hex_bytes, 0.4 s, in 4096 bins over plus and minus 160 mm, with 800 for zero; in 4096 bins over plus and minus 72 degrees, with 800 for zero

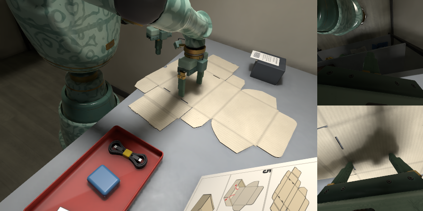R 162 418 549, 12 99 -11, 68 0 73, 102. L 44 450 848, 5 100 -2, 85 -3 53, 0. Base. Camera 1263, 7 69 72, 99 -10 0

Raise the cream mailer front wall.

80080080080080080012A6BA81B60980F82886FFEE800800800
